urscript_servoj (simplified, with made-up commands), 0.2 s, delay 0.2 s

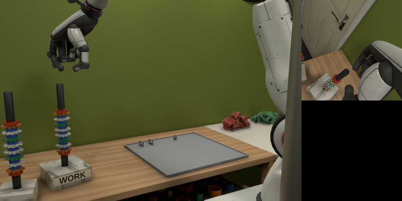R joints -38 12 79 -19 61 -9, 573 414 363, -1 2 -100, 85 53 1, 27, tips 23 32 155, 23 101 157, 8 62 105, -14 57 93, -30 55 84. Torso joints 460. Base. Camera -384 588 448, 89 -42 -19, -43 -90 -1
servoj([-0.6556, 0.2033, 1.3793, -0.3327, 1.0598, -0.1646])
rq_move(204)
set_thumb([0.023, 0.032, 0.155])
set_index([0.023, 0.101, 0.157])
set_middle([0.008, 0.062, 0.105])
set_ring([-0.014, 0.057, 0.093])
set_little([-0.030, 0.055, 0.084])
set_torso([0.460])
set_base([0.000, 0.000, 0.0000])

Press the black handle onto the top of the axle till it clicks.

servoj([-0.6553, 0.1300, 1.4480, -0.3369, 1.0761, -0.1716])
set_thumb([0.023, 0.033, 0.154])
set_ring([-0.014, 0.057, 0.094])
set_little([-0.030, 0.056, 0.084])
